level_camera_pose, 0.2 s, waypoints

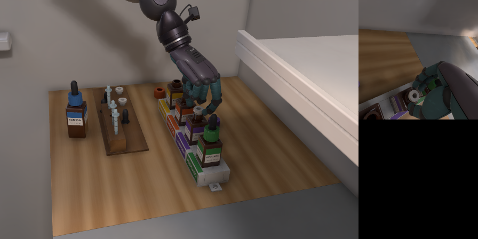R 71 406 712, 0 100 0, 82 0 -57, 30, tips 15 24 124, 24 69 125, 7 69 125, -10 41 62, -22 40 55. Base. Camera 534, 4 53 85, 100 -7 0
R518601428500600500582500443030t500500500i500500500m500500500r500500500l500500500 B500500500

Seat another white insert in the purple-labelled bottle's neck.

R518599428500600500582500443030r500500501l501500502
